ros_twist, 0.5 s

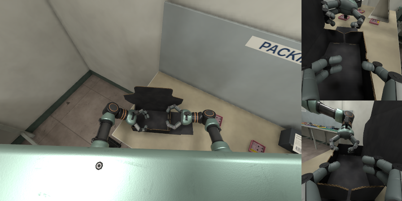R 391 -81 911, 8 98 -19, 99 -5 16, 47, tips 0 -34 130, 12 30 131, -12 32 131. L 362 27 877, -5 -82 -57, -100 5 2, 42, tips 0 30 129, 12 -29 130, -12 -29 131. Base. Head 2 62. Camera 114 2 1629, 47 1 -88, 3 -100 0

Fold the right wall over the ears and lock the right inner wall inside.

right_twist: {linear: {x: -0.024, y: -0.143, z: 0.012}, angular: {x: -0.71, y: -0.66, z: 0.71}}
right_gripper: {position: 0.046}
right_thumb: {thumb_x: 0.000, thumb_y: 0.001, thumb_z: -0.002}
right_index: {index_x: 0.000, index_y: 0.000, index_z: 0.000}
right_middle: {middle_x: 0.000, middle_y: 0.000, middle_z: 0.002}
left_twist: {linear: {x: 0.000, y: -0.002, z: -0.002}, angular: {x: 0.00, y: 0.00, z: 0.00}}
left_gripper: {position: 0.042}
left_thumb: {thumb_x: 0.000, thumb_y: -0.001, thumb_z: 0.004}
left_index: {index_x: 0.000, index_y: 0.000, index_z: 0.000}
left_middle: {middle_x: 0.000, middle_y: 0.000, middle_z: 0.000}
cmd_vel: {linear: {x: 0.000, y: 0.000}, angular: {z: 0.000}}
head: {pan: 0.00, tilt: 0.00}
